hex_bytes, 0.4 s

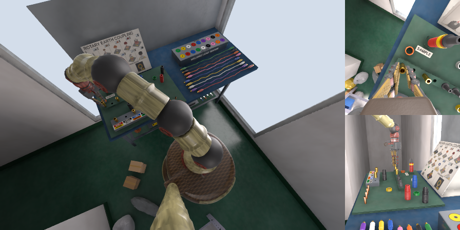R -485 788 453, 0 100 0, 51 0 86, 18. Camera 1735, 1 91 41, 100 -1 0

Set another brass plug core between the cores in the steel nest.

5B381F5E28028B7800EFE
